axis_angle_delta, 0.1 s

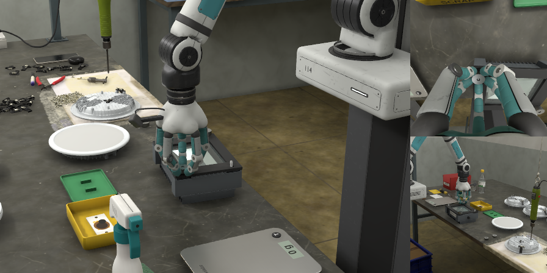R 518 0 88, 0 0 -100, -88 -48 0, 23, tips 0 -19 147, 18 -6 147, 11 16 147, -11 16 147, -19 -7 146. Camera 1080 1187 716, -42 -82 -39, -89 46 0

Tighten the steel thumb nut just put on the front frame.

position: 0.0 0.0 0.0; rotation: 0.00 0.01 1.00 11.2; gripper: 2.3; thumb: 0.0 0.0 0.0; index: 0.1 0.0 0.0; middle: 0.0 0.0 -0.1; ring: -0.1 0.1 -0.1; little: 0.0 0.0 0.0
